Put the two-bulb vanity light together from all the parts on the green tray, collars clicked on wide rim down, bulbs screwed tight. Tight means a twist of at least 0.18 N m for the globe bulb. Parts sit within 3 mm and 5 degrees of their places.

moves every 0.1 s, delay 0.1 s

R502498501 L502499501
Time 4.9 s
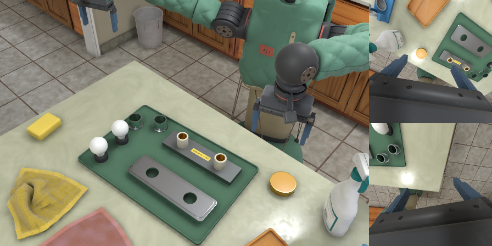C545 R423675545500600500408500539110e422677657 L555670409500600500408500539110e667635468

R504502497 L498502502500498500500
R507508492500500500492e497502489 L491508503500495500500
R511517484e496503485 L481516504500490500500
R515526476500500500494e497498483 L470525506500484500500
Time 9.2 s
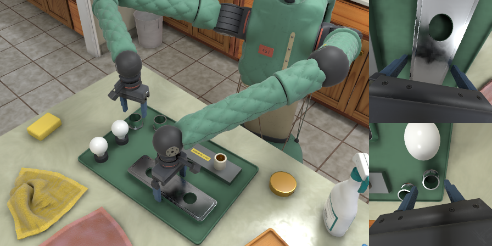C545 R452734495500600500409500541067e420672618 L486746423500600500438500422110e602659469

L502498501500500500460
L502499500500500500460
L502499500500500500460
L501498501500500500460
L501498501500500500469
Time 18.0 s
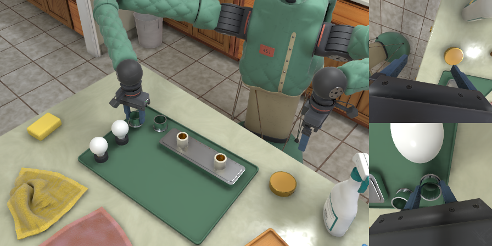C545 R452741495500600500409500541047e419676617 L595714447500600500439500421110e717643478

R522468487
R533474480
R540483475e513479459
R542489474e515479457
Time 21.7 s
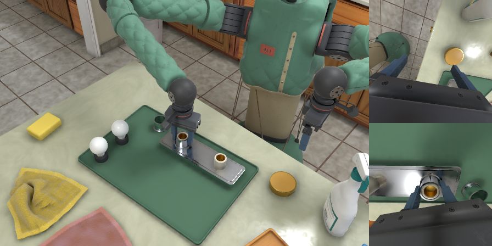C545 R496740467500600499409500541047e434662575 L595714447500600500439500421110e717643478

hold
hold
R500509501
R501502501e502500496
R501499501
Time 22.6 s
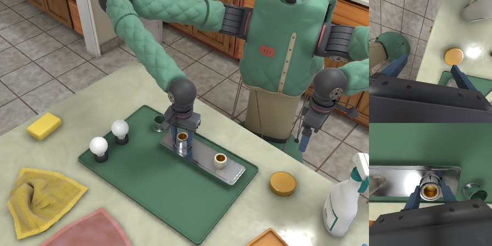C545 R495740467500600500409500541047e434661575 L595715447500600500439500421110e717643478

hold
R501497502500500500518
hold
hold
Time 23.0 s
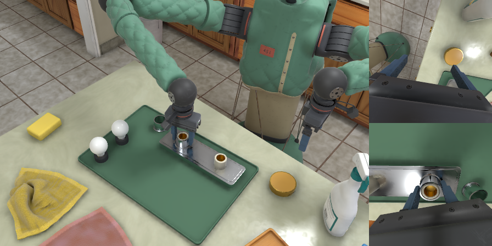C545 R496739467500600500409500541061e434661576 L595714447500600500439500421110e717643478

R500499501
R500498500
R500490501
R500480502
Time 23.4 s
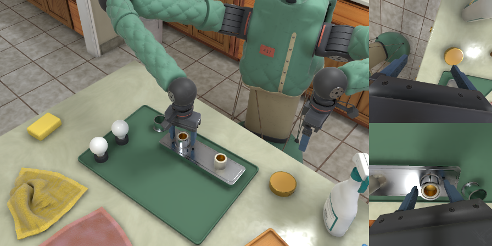C545 R496739467500600500409500541065e434661576 L595714447500600500439500421110e717643478

R497473505
R492471511500499500500e500493508
R482477523500494500500e491499522
R472487535500488500500e483509534
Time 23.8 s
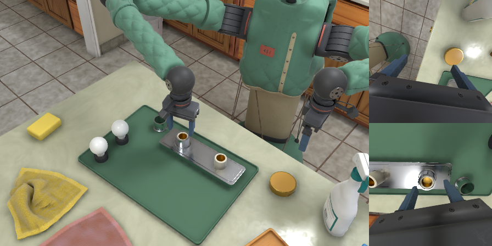C545 R493728470500600500408500539065e434658580 L595714447500600500439500421110e717643478

R466497543500484500500e479518541
R465502544500483500500e479522543
R471510537501485500500e483522535
R478515528501489500503e488519524
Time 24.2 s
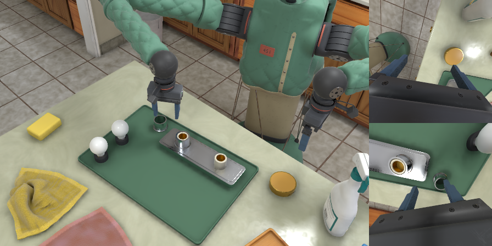C545 R480728487500600499402500517065e425664599 L595714447500600500439500421110e717643478

R489516516501493500500
R496513507500495500500
R501508502
hold
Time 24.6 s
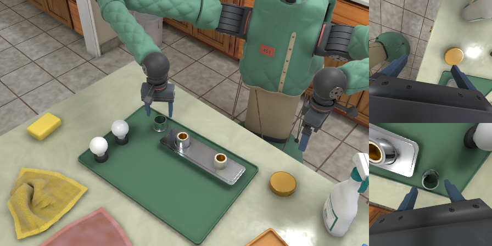C545 R475734493501600500400501507068e421670607 L595714447500600500439500421110e717643478

hold
R501498501
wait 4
R502499500
hold
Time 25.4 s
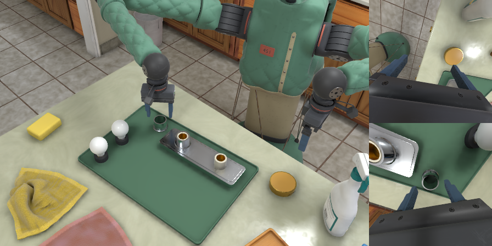C545 R475735493500600500400500507068e421671608 L595714447500600500439500421110e717643478

R502498500
hold
hold
R501505501
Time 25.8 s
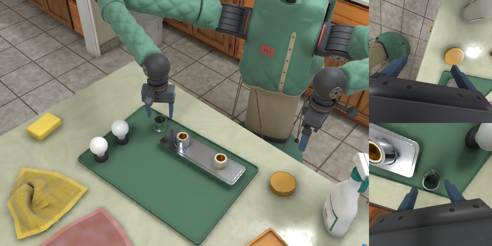C545 R475735493500600500400500507068e421670607 L595714447500600500439500421110e717643478

R501512501500500501500
R500519501
R501521501e500506491
R501518501e500504492
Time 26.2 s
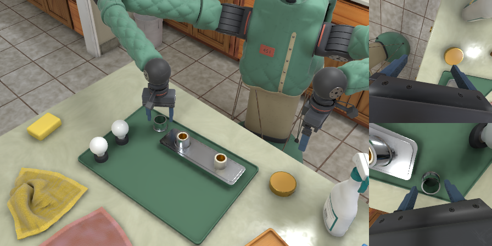C545 R475741493500600500400500507068e421672606 L595714447500600500439500421110e717643478

R501511500
R501505501
hold
hold
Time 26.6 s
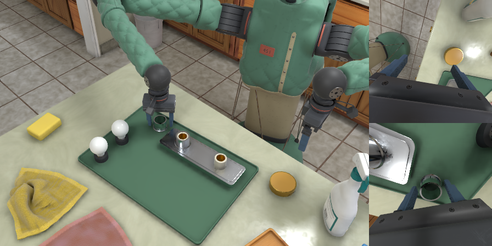C545 R475746493500600500400500507068e421674606 L595714447500600500439500421110e717643478

R501498500500500500462
hold
hold
hold
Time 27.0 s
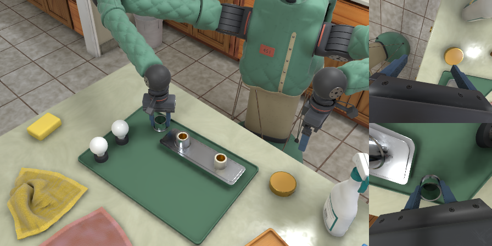C545 R475746493500600500400500507046e421674606 L595714447500600500439500421110e717643478

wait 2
R501490501
R502479500
R506467496
R512460490e509482484
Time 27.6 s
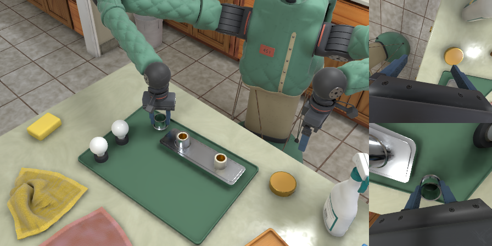C545 R475742493500600500400500507046e421673606 L595714447500600500439500421110e717643478

R523463480e515476470
R533472471e519477457
R539483464e521481449
R542490461e523484446
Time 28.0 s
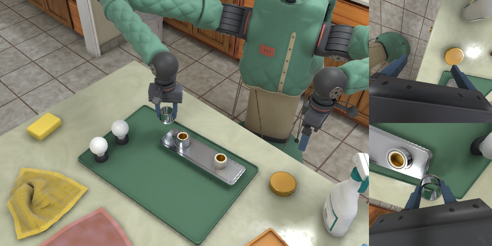C545 R484728485500600500400500507046e426664597 L595714447500600500439500421110e717643478

R541496463e525488446
R541498463e526491447
R541498463e528493448
R541498463e529496449
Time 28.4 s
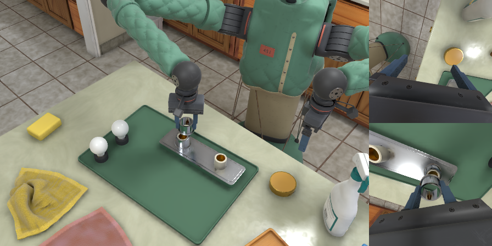C545 R501726468499600501400499507046e436657576 L595715447500600500439500421110e717643478

R540499463e531498449
R539499464e532500452
R535499468e530502457
R529500474e525504464
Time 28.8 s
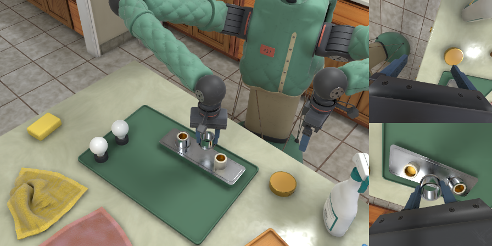C545 R517726452499600501400499507046e448654556 L595715447500600500439500421110e717642478

R518503484e517506474
R510505491e510507483
hold
R500499500
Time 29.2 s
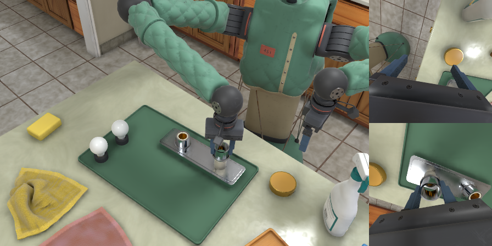C545 R527727443499600500400499507046e456654547 L595715447500600500439500421110e717642478

hold
hold
hold
hold
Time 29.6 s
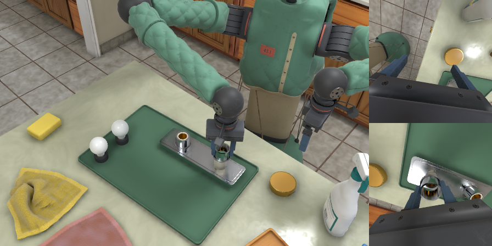C545 R527728442499600500400499507046e456654546 L595715447500600500439500421110e717642478

R498499502
hold
R498498502
R499498502
hold
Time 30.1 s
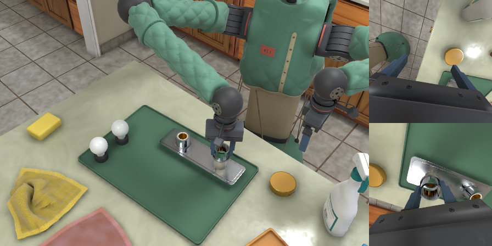C545 R527728443499600500400499507046e456654546 L595715447500600500439500421110e717642478

hold
R500503501
R500507502500500499500
R499509502
